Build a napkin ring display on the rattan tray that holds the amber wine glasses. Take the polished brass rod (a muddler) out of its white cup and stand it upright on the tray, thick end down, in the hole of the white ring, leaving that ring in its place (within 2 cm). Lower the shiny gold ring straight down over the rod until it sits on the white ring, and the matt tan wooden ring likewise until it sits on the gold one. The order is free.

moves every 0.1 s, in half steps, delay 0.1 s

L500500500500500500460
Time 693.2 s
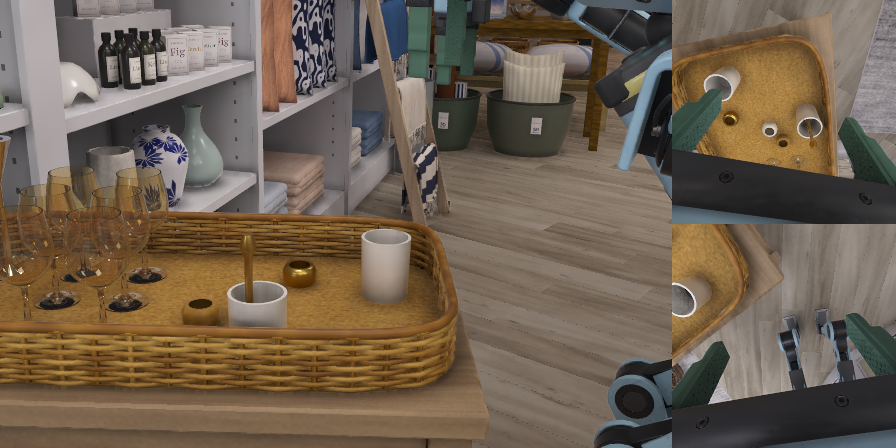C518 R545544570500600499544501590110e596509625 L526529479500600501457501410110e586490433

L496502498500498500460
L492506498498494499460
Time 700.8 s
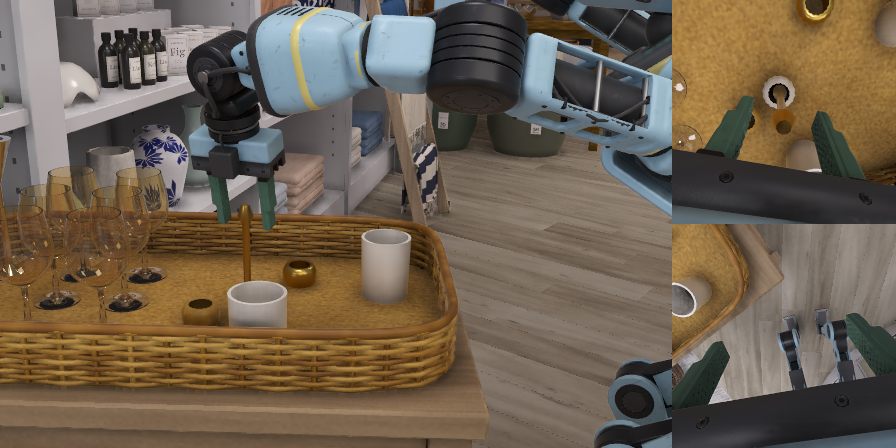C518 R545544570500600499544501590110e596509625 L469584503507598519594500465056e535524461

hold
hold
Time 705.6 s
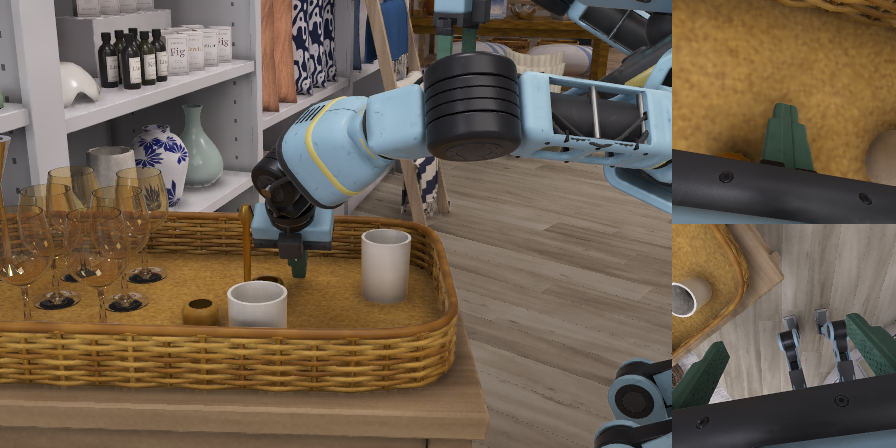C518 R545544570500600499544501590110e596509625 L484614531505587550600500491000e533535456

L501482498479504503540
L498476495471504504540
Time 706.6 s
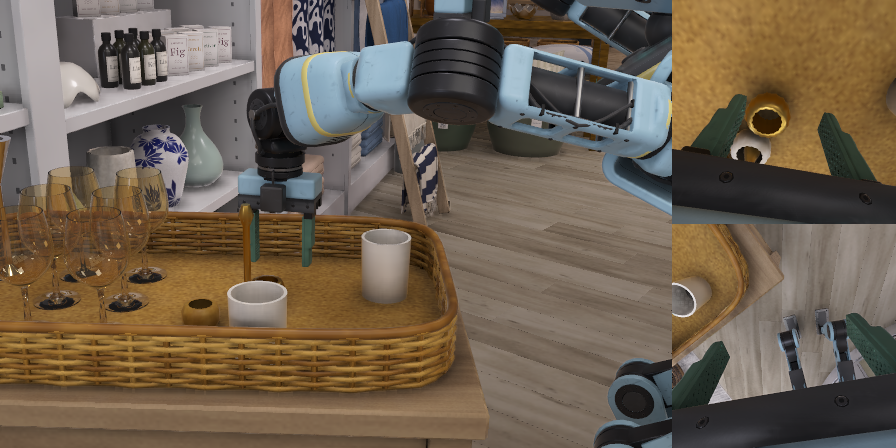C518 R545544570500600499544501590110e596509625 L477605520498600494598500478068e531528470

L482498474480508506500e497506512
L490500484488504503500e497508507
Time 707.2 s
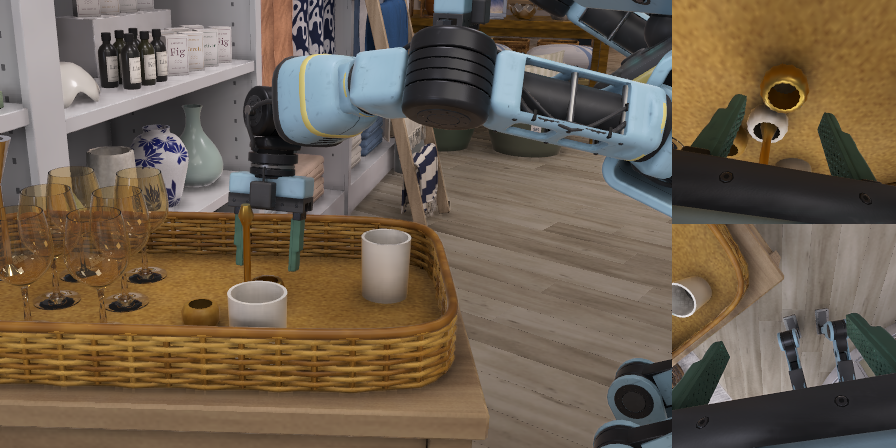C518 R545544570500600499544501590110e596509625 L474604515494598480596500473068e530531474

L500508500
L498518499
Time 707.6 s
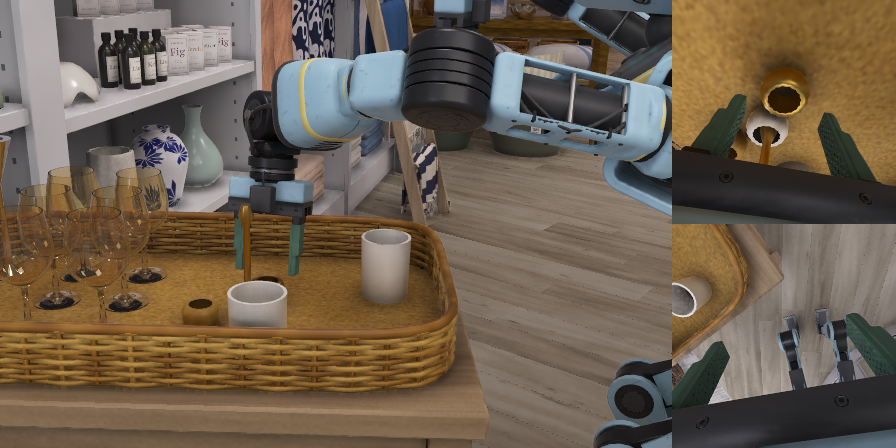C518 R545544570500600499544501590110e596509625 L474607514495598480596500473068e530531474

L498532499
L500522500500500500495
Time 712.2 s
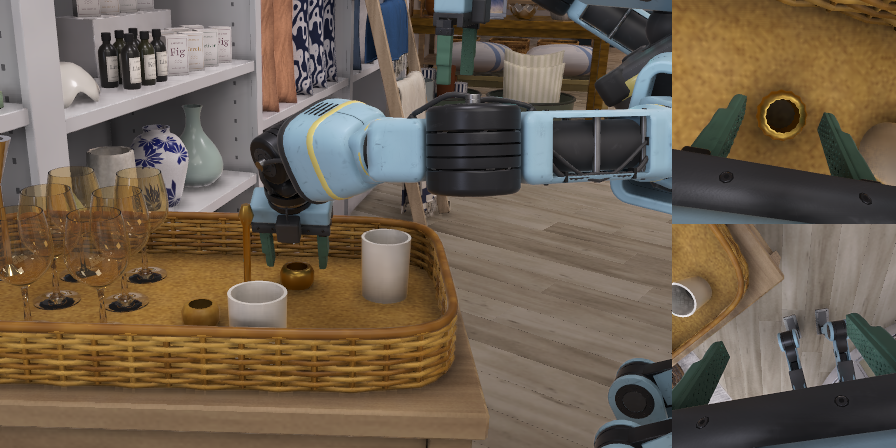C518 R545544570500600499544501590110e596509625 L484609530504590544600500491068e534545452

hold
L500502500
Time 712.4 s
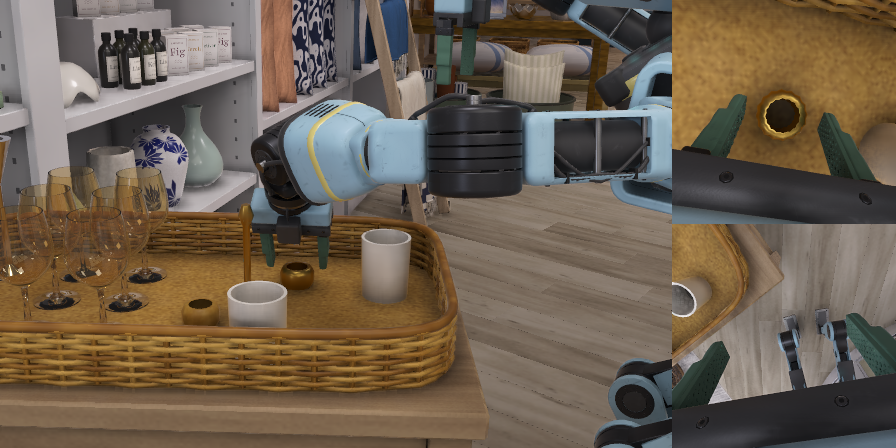C518 R545544570500600499544501590110e596509625 L484609530504590544600500491068e534546452

L501508498
L501514498
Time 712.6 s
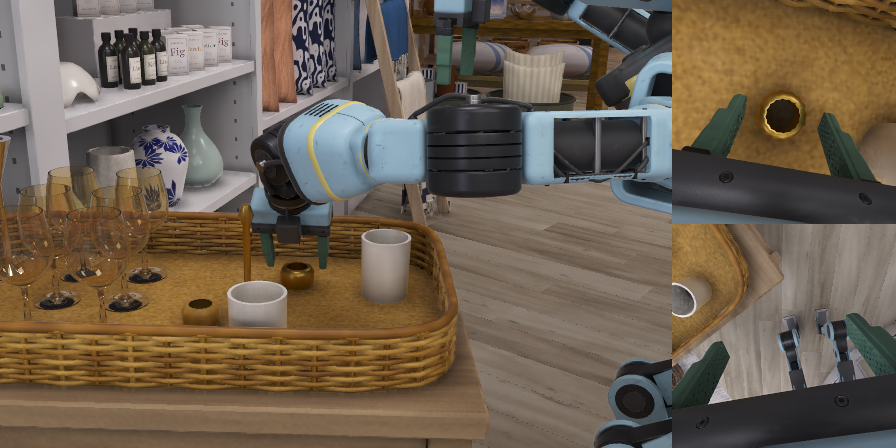C518 R545544570500600499544501590110e596509625 L484609530504590544600500491068e534546452

L501516498
L501516498500500500495
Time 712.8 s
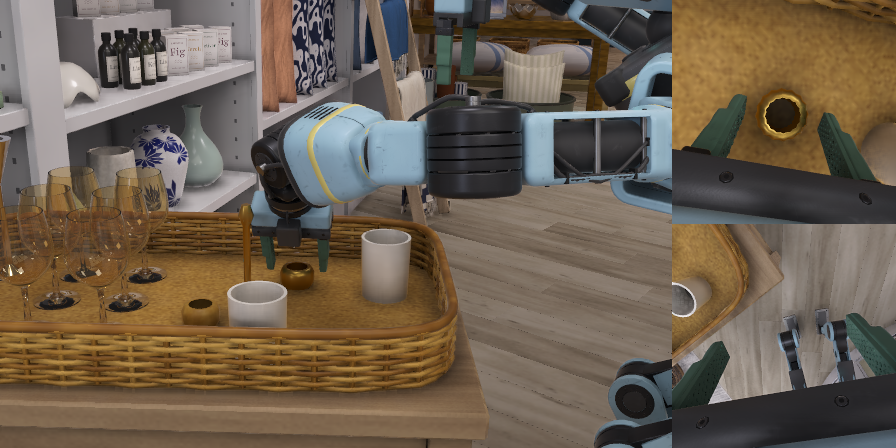C518 R545544570500600499544501590110e596509625 L484610530504590544600500491068e534546452

L500514500
L500508500500500500495e497512501
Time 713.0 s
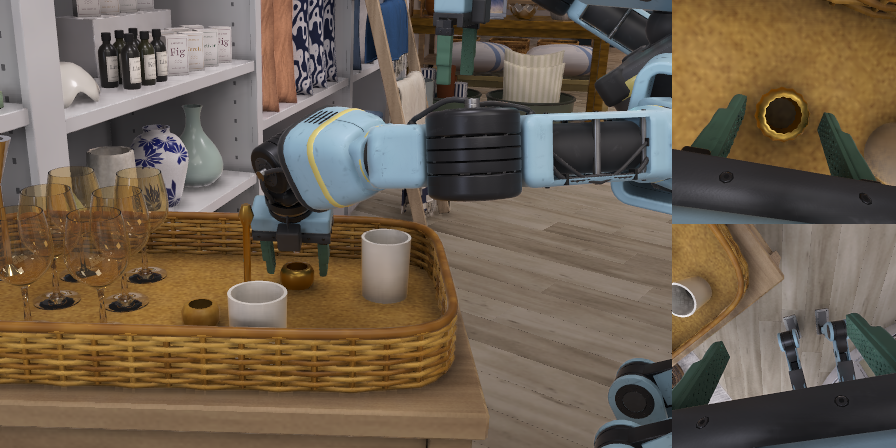C518 R545544570500600499544501590110e596509625 L484613530504590544600500491063e534547452

hold
L500500500500500500495
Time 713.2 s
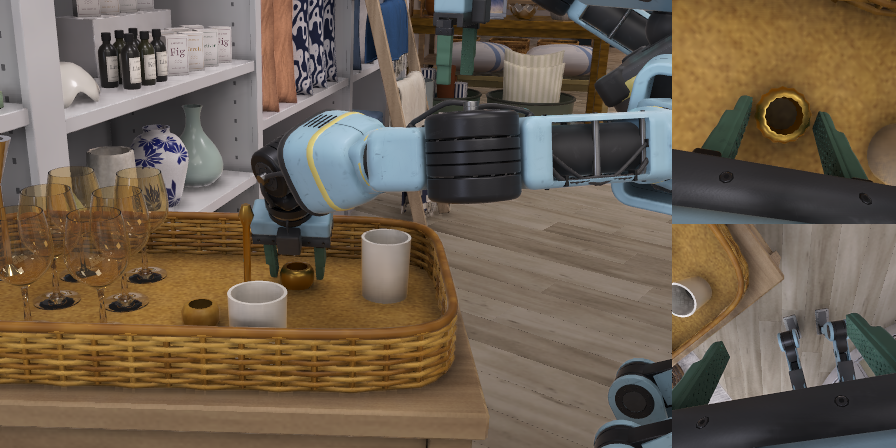C518 R545544570500600499544501590110e596509625 L484614530504590544600500491058e534548452

hold
L500500500500500500495
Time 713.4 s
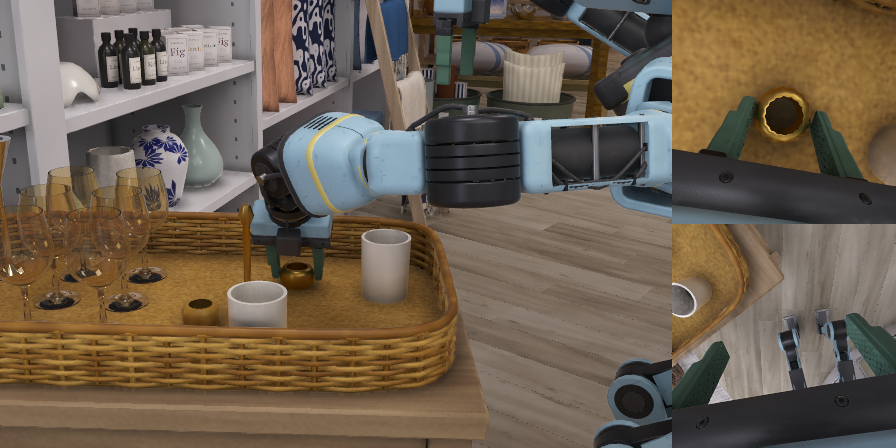C518 R545544570500600499544501590110e596509625 L484614530504590544600500491053e534548452

hold
L500502500500500500495
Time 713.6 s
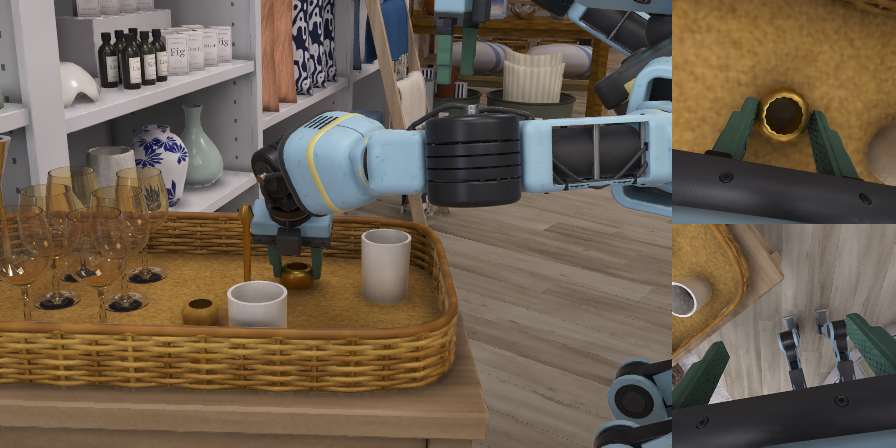C518 R545544570500600499544501590110e596509625 L484614530504590544600500491048e534548452

L500500500
L500500500500500500495
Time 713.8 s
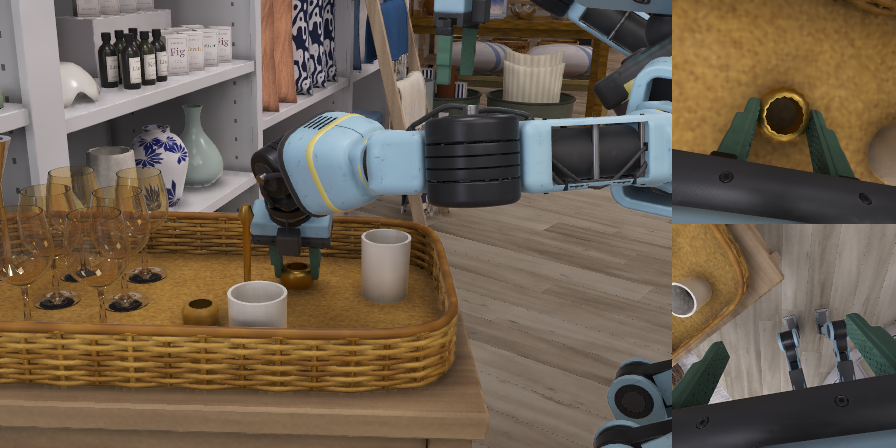C518 R545544570500600499544501590110e596509625 L484614530504590544600500491043e534548452

hold
L500498500500500500495
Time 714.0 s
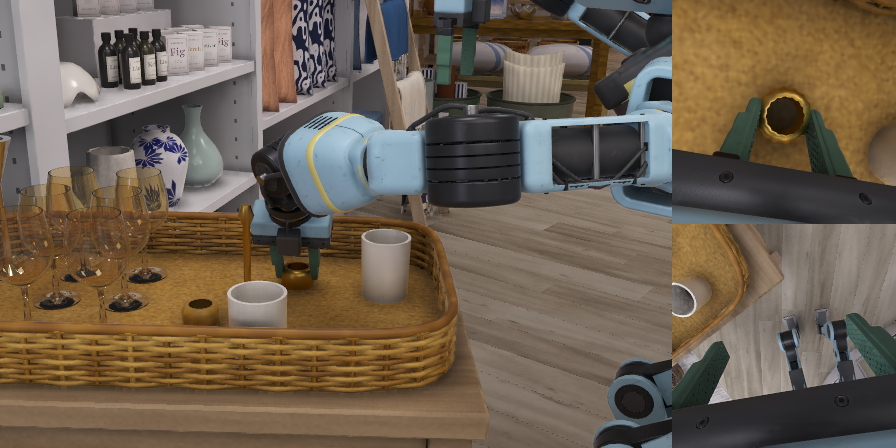C518 R545544570500600499544501590110e596509625 L484614530504590544600500491041e534548452

L500488500
L500476500500500500495
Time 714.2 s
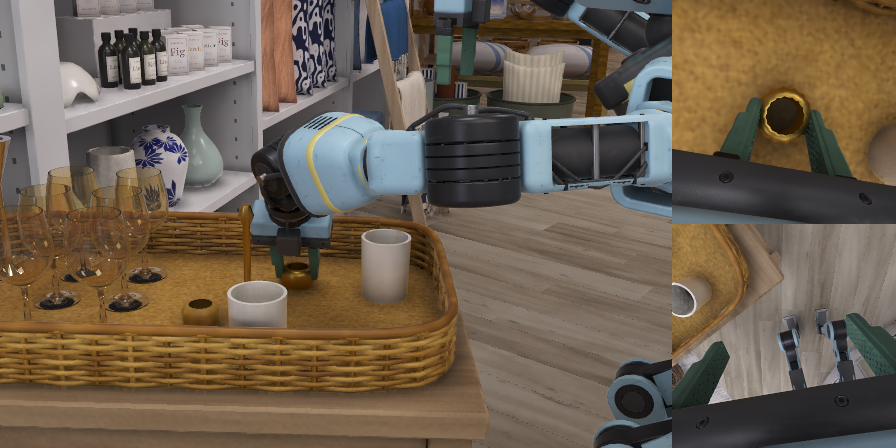C518 R545544570500600499544501590110e596509625 L484614530504590544600500491041e534548452

L499454497
L499434497
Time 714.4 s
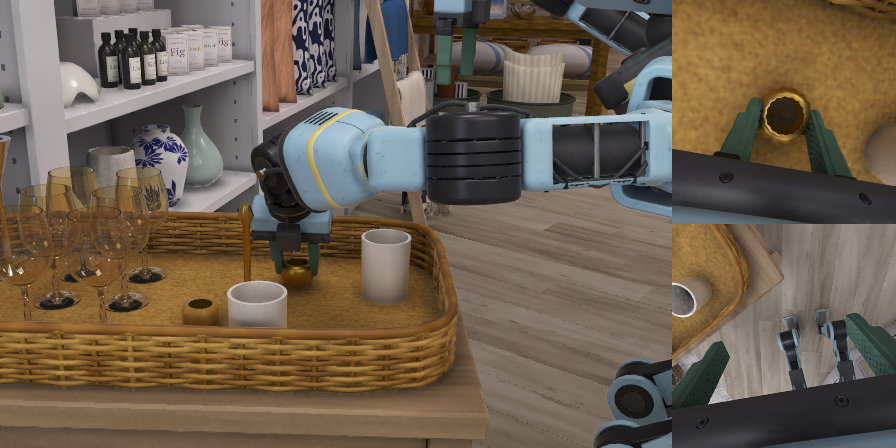C518 R545544570500600499544501590110e596509625 L484611530504590544600500491041e534547451

L496412494
L493400488500502500500
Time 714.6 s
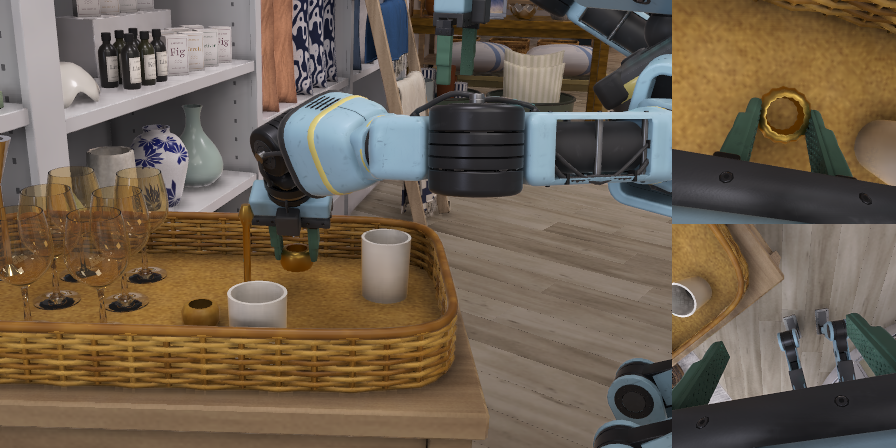C518 R545544570500600499544501590110e596509625 L484604529504590544600500491041e535544451

L487396476
L481400466498504499500e504470502
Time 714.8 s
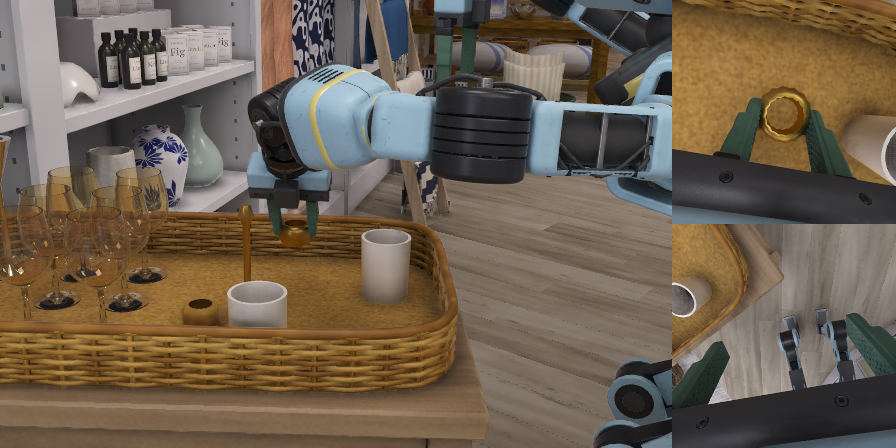C518 R545544570500600499544501590110e596509625 L483596529504590544600501491041e535540450

L470410452498506499500e506478501
L462426440500506500500e503482504
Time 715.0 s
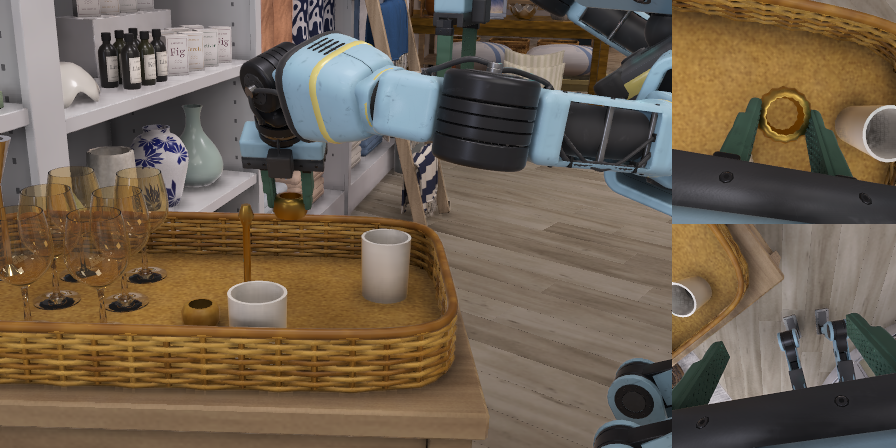C518 R545544570500600499544501590110e596509625 L481582524505590544599500489041e536536450

L458440429500506500500
L457452428500506500500
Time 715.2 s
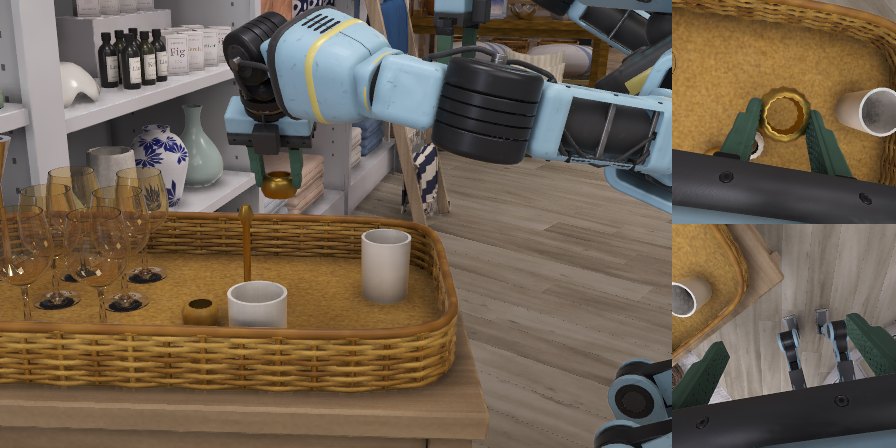C518 R545544570500600499544501590110e596509625 L477574518506590544599500487041e536534450

L462474440500506500500
L470496452500506500500
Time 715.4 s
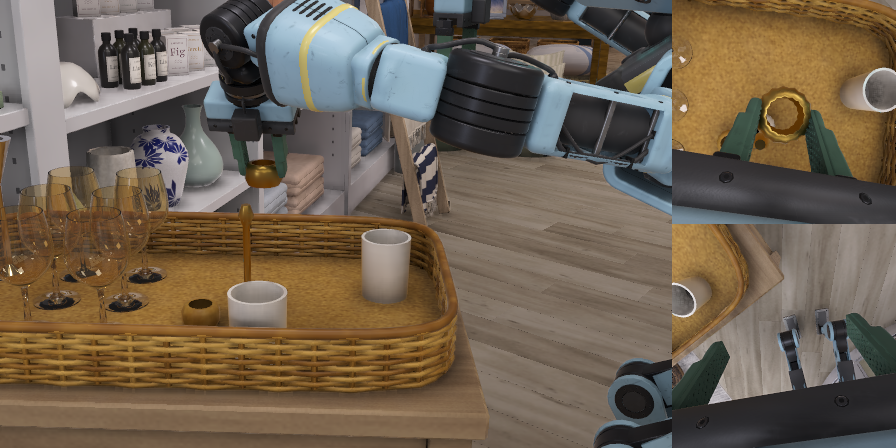C518 R545544570500600499544501590110e596509625 L472568510507590544599500485041e536533452

L481512471
L493518488
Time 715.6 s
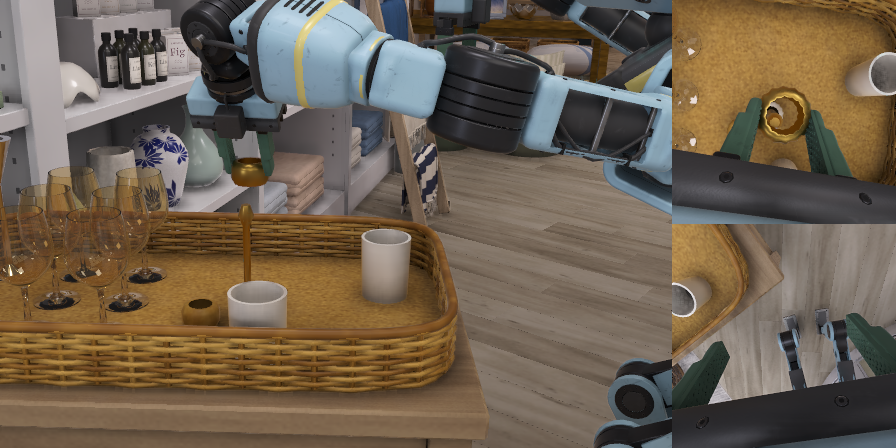C518 R545544570500600499544501590110e596509625 L469567504508590544598500482041e535532453

L499514497
hold
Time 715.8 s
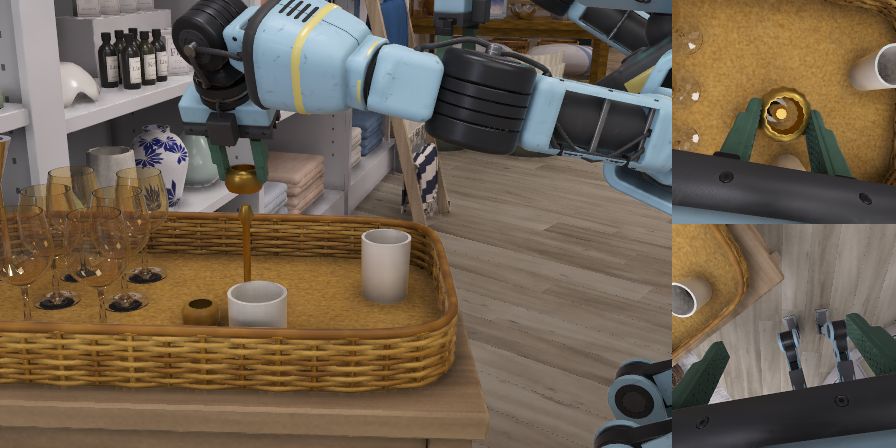C518 R545544570500600499544501590110e596509625 L468569503508590544598500482041e535533453

hold
hold
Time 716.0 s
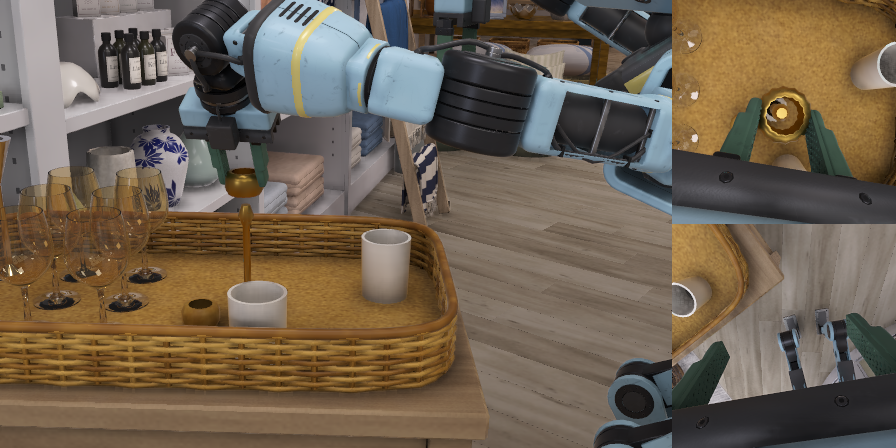C518 R545544570500600499544501590110e596509625 L468570503508590544598500482041e535533453

L502508501
L504520500
L503534499
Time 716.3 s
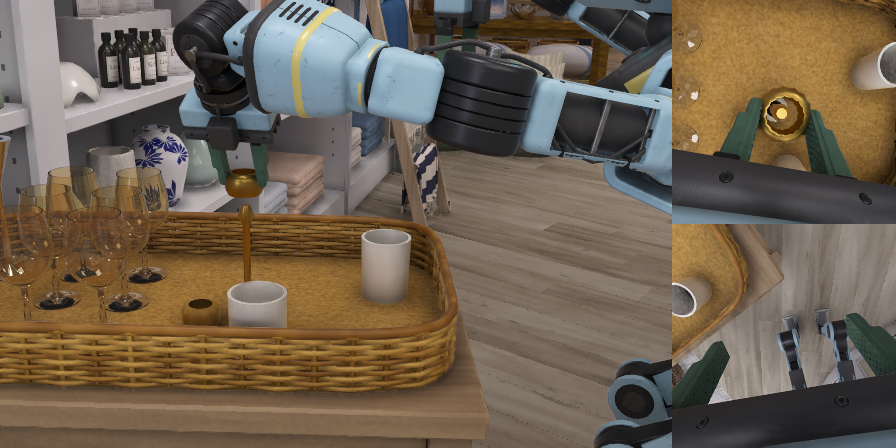C518 R545544570500600499544501590110e596509625 L468570503508590544598500482041e535534453

L501546498
L500550500
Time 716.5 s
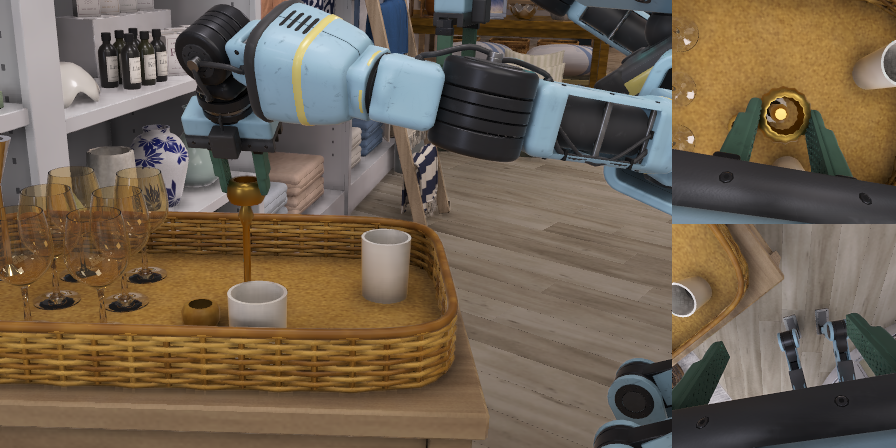C518 R545544570500600499544501590110e596509625 L469574503508590543598500482041e535535452

L500548500
L500548500
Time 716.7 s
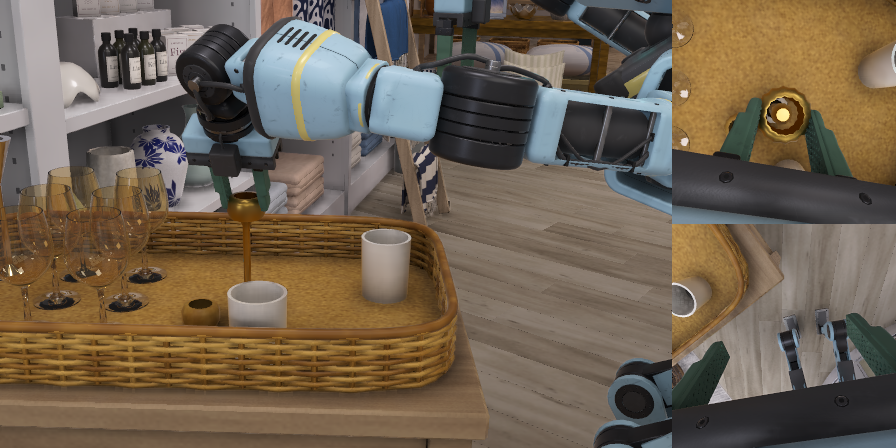C518 R545544570500600499544501590110e596509625 L469578503508590543598500482041e535537451

L500548500
L500550500502500501500
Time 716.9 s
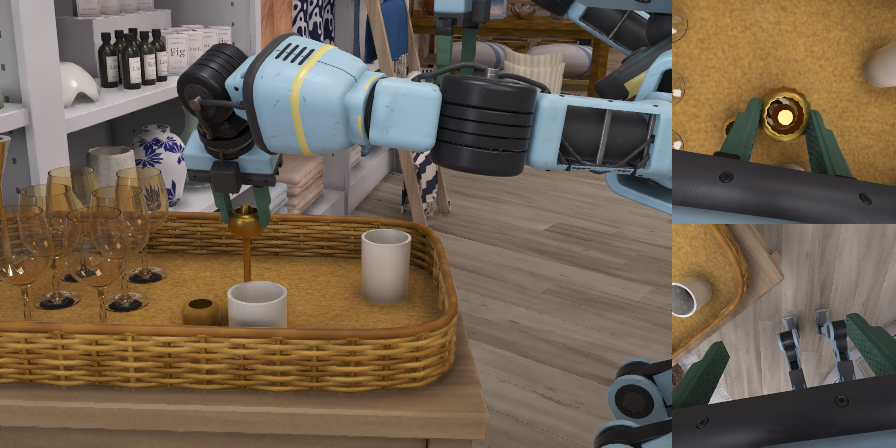C518 R545544570500600499544501590110e596509625 L469585503508590543598500482041e535539450

L500552500503500499500
L500556500e502530496
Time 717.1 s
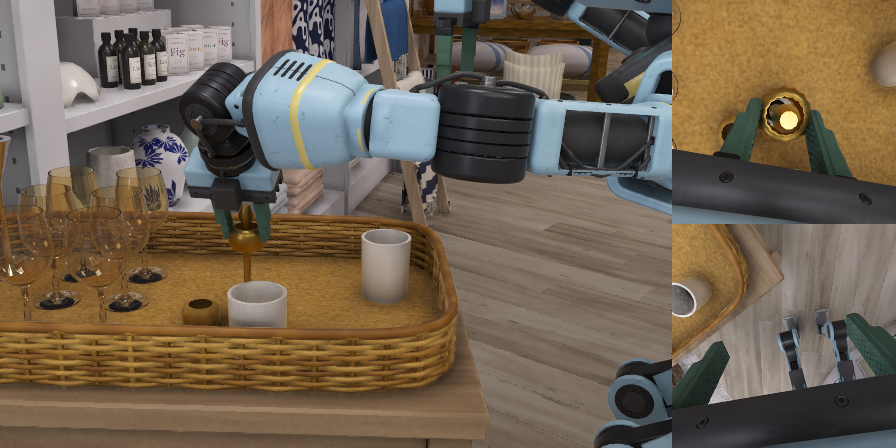C518 R545544570500600499544501590110e596509625 L469590503508590544598500482041e535541450

L499554502
L500548500502500501500
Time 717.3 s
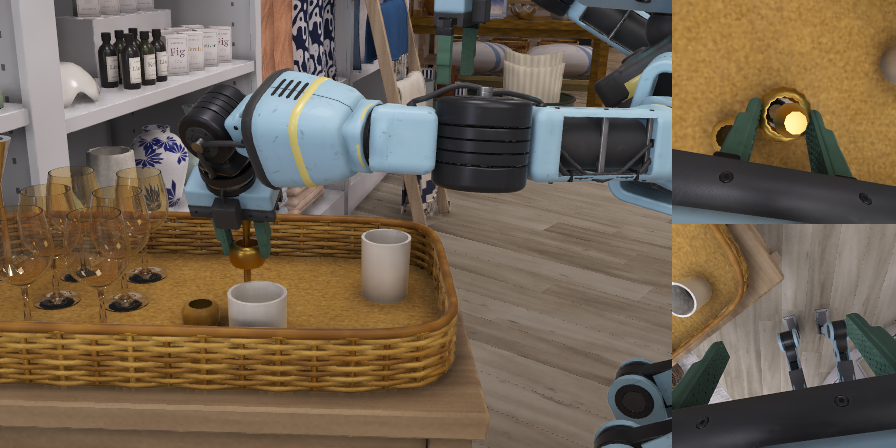C518 R545544570500600499544501590110e596509625 L469596503508589544598500482041e535544449

L500540500
L500530500
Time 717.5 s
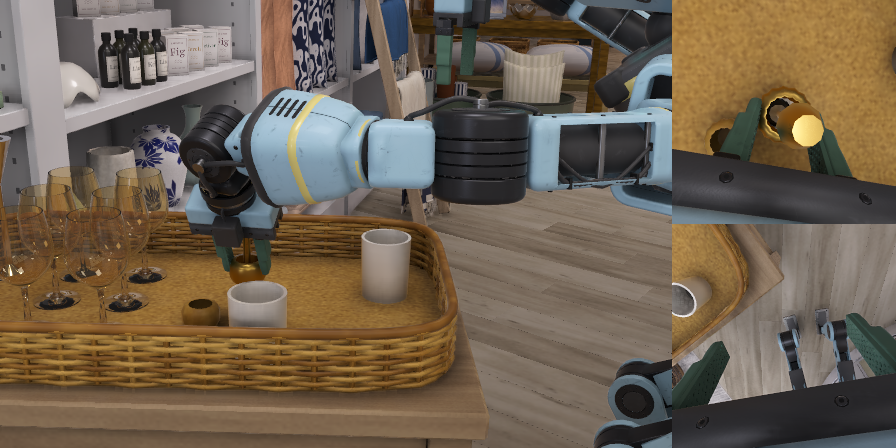C518 R545544570500600499544501590110e596509625 L469602503508589545598500482041e535547449

L500518500500500500527
L500508500
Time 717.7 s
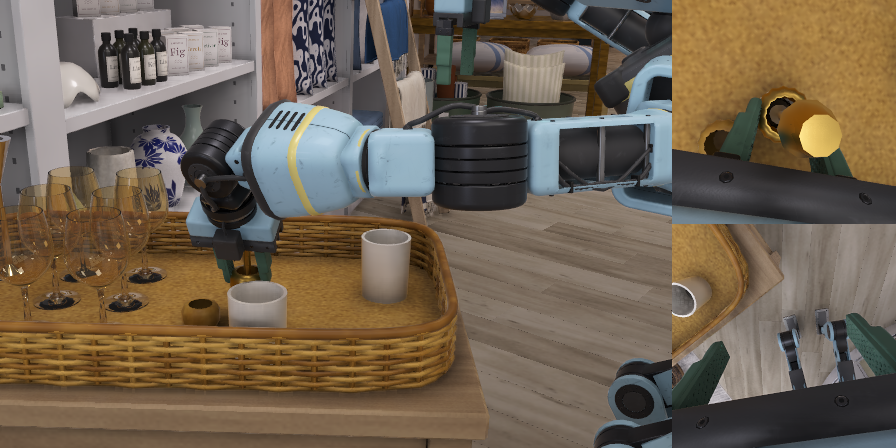C518 R545544570500600499544501590110e596509625 L469605503508589545598500482041e535548449

hold
L500500500
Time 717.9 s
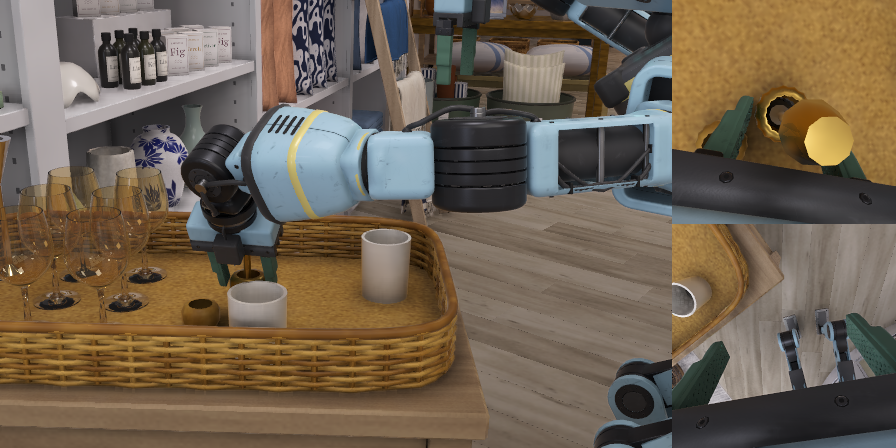C518 R545544570500600499544501590110e596509625 L469606503508589545598500482064e535548449

hold
hold
L499496493
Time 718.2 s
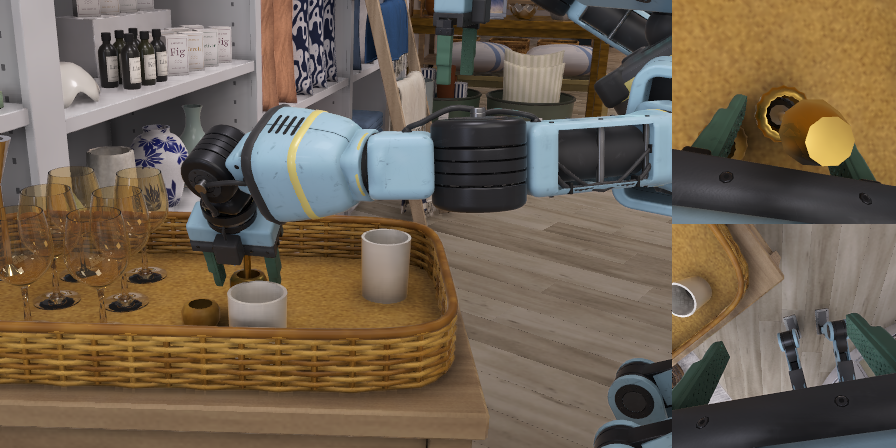C518 R545544570500600499544501590110e596509625 L469606503508589545598500482068e535548449

L497488483
L492478470
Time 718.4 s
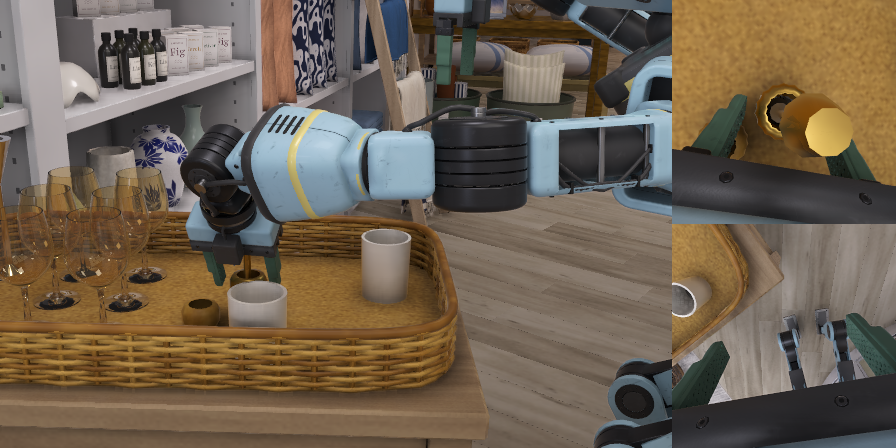C518 R545544570500600499544501590110e596509625 L469606502508589545598500482068e535548449

L488472461498498499500
L476476466497494501500
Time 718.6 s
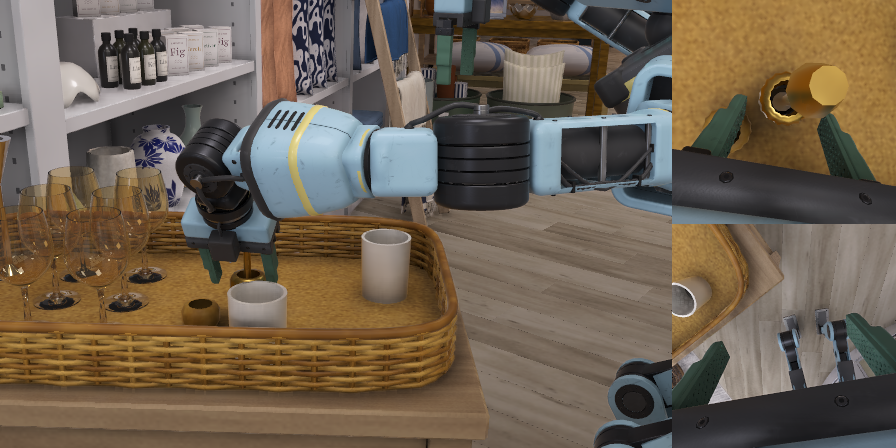C518 R545544570500600499544501590110e596509625 L468603498508589545598500482068e535547449

L461484479496490500495
L448494493496486500500
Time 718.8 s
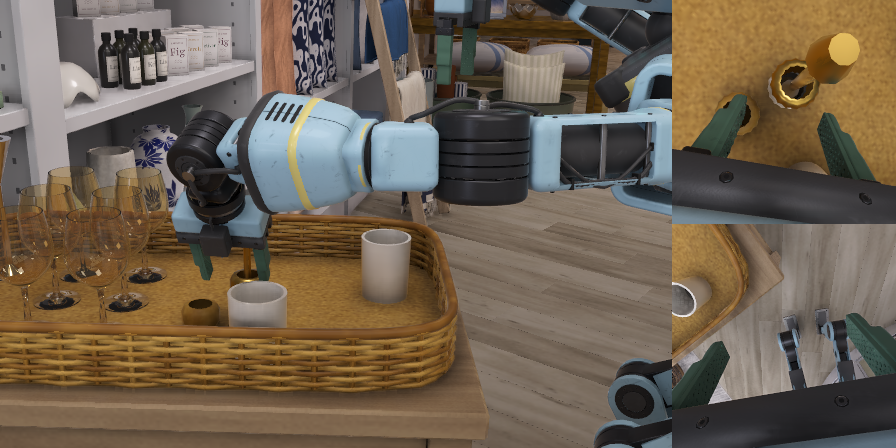C518 R545544570500600499544501590110e596509625 L466601495507589544599500484068e535546449

L443500504495484502495
L455504505495488502500
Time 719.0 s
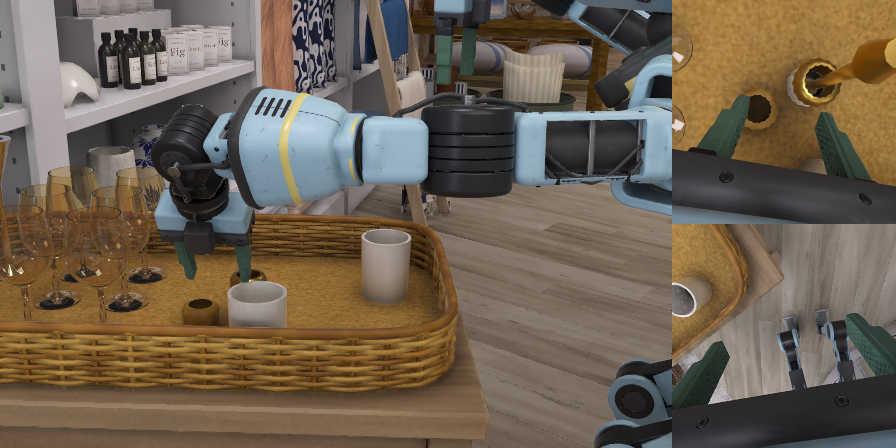C518 R545544570500600499544501590110e596509625 L459600494504590543600500491058e533546455

L473502505496492500500
L487500500
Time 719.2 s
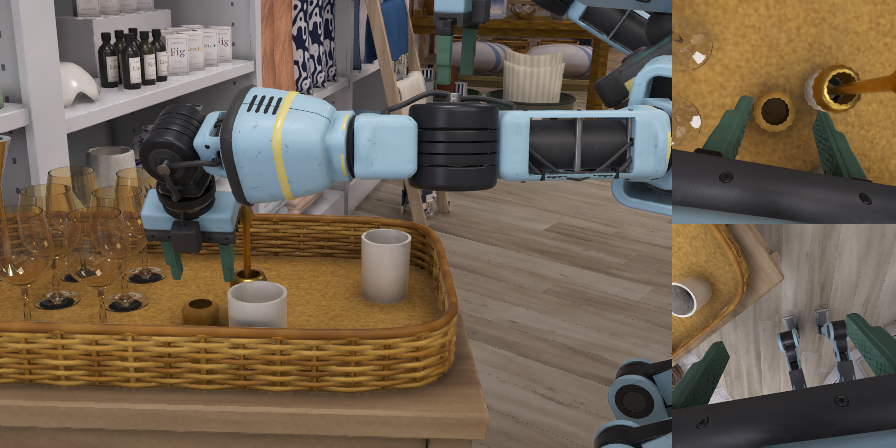C518 R545544570500600499544501590110e596509625 L455600494502591541600500495058e530547462

L496500500
hold
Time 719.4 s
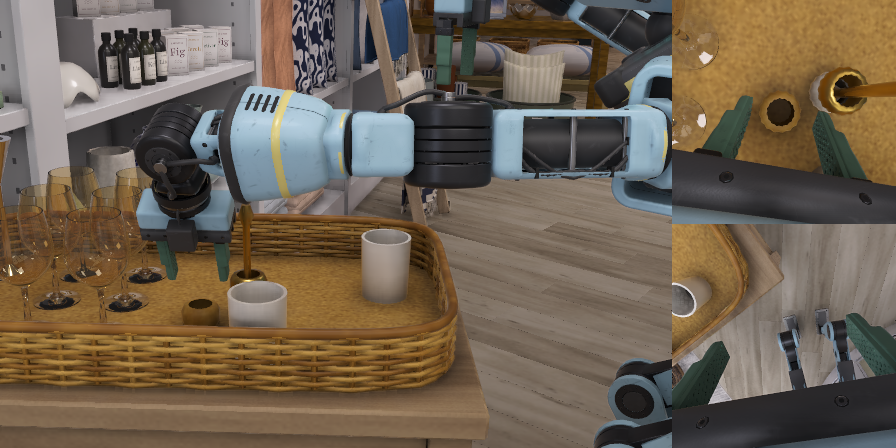C518 R545544570500600499544501590110e596509625 L453600494502591541600500496058e529547465

hold
L501506498
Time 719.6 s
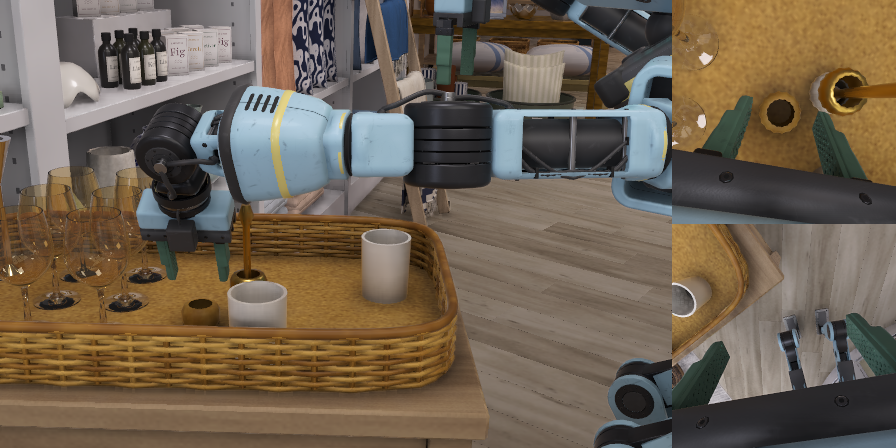C518 R545544570500600499544501590110e596509625 L454600495502591541600500496058e529547465

L501514498
L502528496
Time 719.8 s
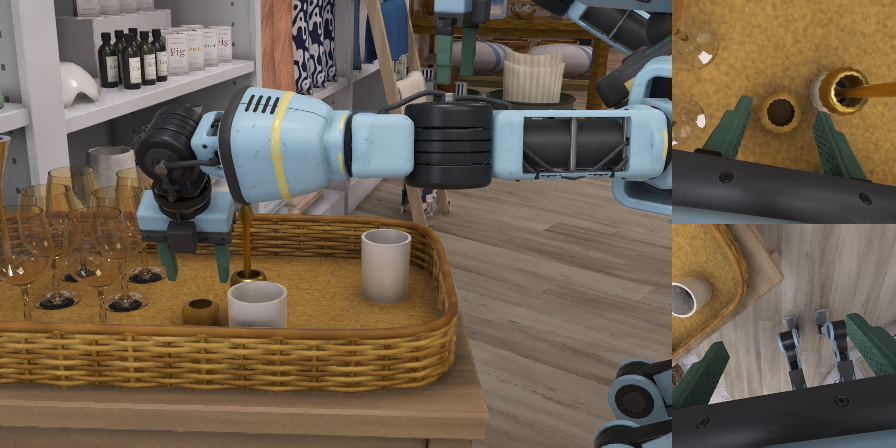C518 R545544570500600499544501590110e596509625 L454601495502591541600500496058e529547465

L501538498
L501542498
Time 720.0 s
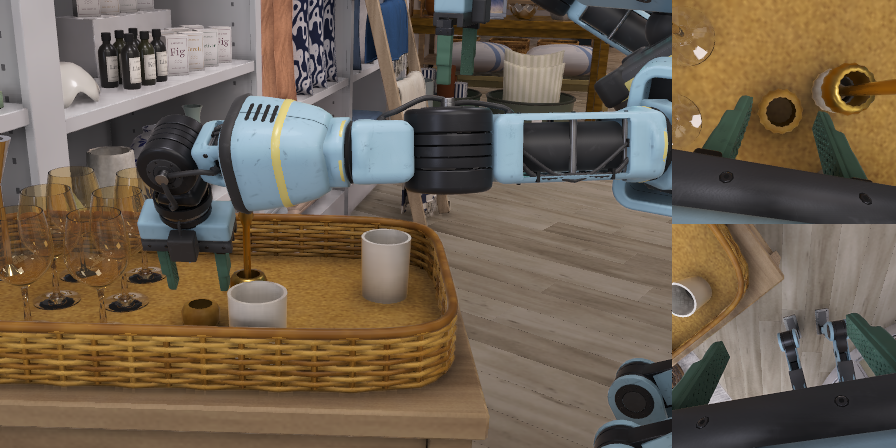C518 R545544570500600499544501590110e596509625 L454605494502591541600500496058e529549465

L500542500
L499532502
